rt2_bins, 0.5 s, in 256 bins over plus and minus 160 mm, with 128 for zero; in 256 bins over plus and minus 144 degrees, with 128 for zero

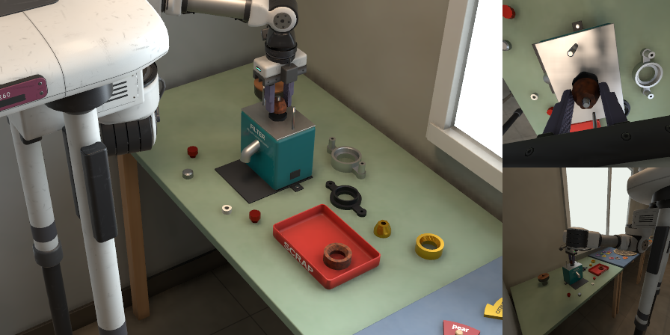R 688 156 186, 0 0 -100, 100 -1 0, 36. Base. Camera -245 -1120 1212, 44 66 -61, 83 -55 2

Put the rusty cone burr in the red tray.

0 127 121 170 128 128 128 255 128 128 128
